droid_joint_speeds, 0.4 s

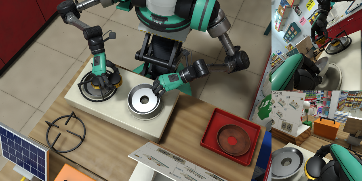R joints 80 54 -55 118 -109 66 -113, 523 -64 209, -4 54 -84, 100 8 0, 60, tips 15 9 125, 23 84 125, 6 85 126, -10 43 56, -22 42 51. L joints 28 46 -8 128 78 -64 -12, 473 116 157, 21 -39 -90, -55 71 -44, 0, tips 16 -40 124, 20 -55 126, 4 -51 123, -12 -50 121, -28 -51 109. Torso joints 188. Base. Camera 1040 279 1150, -46 -22 -86, -38 93 -3

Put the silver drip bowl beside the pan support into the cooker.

[0.00, 0.00, 0.00, 0.00, 0.00, 0.00, 0.00, 0.53, 0.000, 0.000, 0.000, 0.000, 0.000, 0.000, 0.000, 0.000, 0.000, 0.000, 0.000, 0.000, 0.000, 0.000, 0.000, -0.04, 0.00, 0.00, -0.01, -0.01, 0.03, -0.03, 1.00, 0.000, 0.000, 0.000, 0.000, 0.000, 0.000, 0.000, 0.000, 0.000, 0.000, 0.000, 0.000, 0.000, 0.000, 0.000, 0.000, 0.000, 0.000, 0.000]
